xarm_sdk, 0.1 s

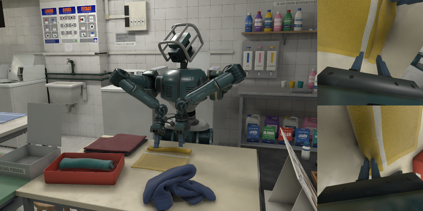R 354 -79 842, 43 -2 -90, 90 -1 43, 8. L 390 74 891, -3 0 -100, -100 -1 3, 37. Base. Camera 1731 385 1397, -93 -30 -22, -30 95 -2
right.set_servo_cartesian([354.3, -78.6, 841.7, 154.7, 0.7, 89.0])
right.set_gripper_position(62)
left.set_servo_cartesian([389.8, 73.8, 890.6, 178.4, 0.1, -89.6])
left.set_gripper_position(285)
base.move(0.0, 0.0, 0.0)

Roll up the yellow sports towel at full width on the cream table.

right.set_servo_cartesian([354.3, -78.6, 841.5, 154.7, 0.7, 88.9])
right.set_gripper_position(60)
left.set_servo_cartesian([375.8, 73.9, 891.8, 186.0, 0.2, -89.5])
base.move(0.0, 0.2, 0.0)
